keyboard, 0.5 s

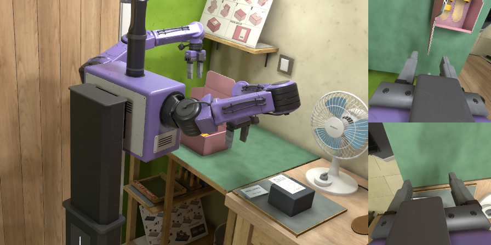R 277 716 1579, 1 100 5, 74 -4 67, 76. L 108 593 2023, 7 99 -13, -77 -3 -64, 47. Base. Camera 864, 4 38 92, 100 -10 0

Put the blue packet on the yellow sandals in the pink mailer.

R> d31 f13 s79 k1 q40 l1
